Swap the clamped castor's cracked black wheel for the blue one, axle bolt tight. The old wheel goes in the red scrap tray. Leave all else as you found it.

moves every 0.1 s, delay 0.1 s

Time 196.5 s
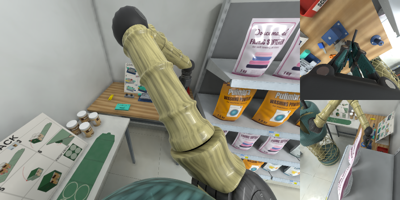C538 R564619419500600500542500409006e483506348 E470538

hold
R499492500
R500486499500501500500e498497495
R504485497500505500500e498498496
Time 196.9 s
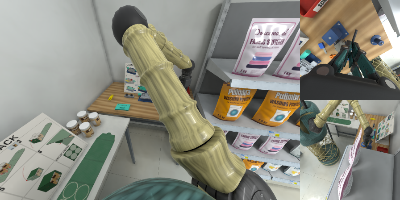C538 R563617419500600500541500409006e482505347 E470538

R508490494500511500500e499501500
R516495489500521500500e499504503
R523499484500530500500e500508507
R525503482499533500500e502512511
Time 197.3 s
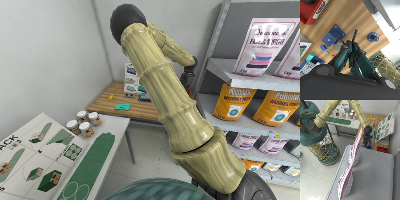C538 R569613415500600500519500402006e482507348 E470538

R523507484497530500500e504515515
R516519488491522500500e508523522
R510532492485513502500e512532530
R504542496481506503500e516540534
